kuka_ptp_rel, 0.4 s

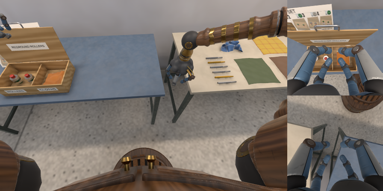R joints 50 104 -116 116 92 -61 3, 603 -255 149, 0 0 -100, 51 86 0, 55, tips 0 -37 179, 37 0 179, 0 37 179, -37 0 179. L joints 70 104 -100 65 -68 58 -54, 814 723 386, 49 -1 -87, 61 -71 35, 36, tips 0 28 179, 28 0 179, 0 -27 179, -28 0 179. Torso joints 364. Base. Camera 105 -3 793, 51 -4 -86, -7 -100 0

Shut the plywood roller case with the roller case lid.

R: PTP_REL {A1 0.06, A2 0.04, A3 0.01, A4 0.11, A5 -0.04, A6 0.03, A7 0.05}
R: GRIP(54.5)
L: PTP_REL {A1 -7.04, A2 -3.74, A3 2.88, A4 -14.32, A5 0.72, A6 -1.78, A7 -7.71}
L: GRIP(36.2)
